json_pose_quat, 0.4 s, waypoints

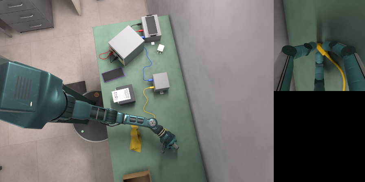R 688 -19 19, 66 -30 -69, -63 28 -72, 15, tips 0 -16 153, 13 8 152, -14 8 152. Base. Camera 414 23 1253, -6 18 -98, 95 32 0
{"arm": {"position": [0.688, -0.019, 0.019], "rotation": [0.211, -0.499, 0.772, -0.331], "gripper": 0.015, "thumb": [0.000, -0.016, 0.153], "index": [0.013, 0.008, 0.152], "middle": [-0.014, 0.008, 0.152]}, "base": [0.000, 0.000, 0.000]}

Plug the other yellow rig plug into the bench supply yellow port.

{"arm": {"position": [0.688, -0.019, 0.016], "rotation": [0.210, -0.500, 0.773, -0.329], "gripper": 0.035, "thumb": [0.000, 0.018, 0.129], "index": [-0.026, -0.015, 0.114], "middle": [0.026, -0.015, 0.115]}}
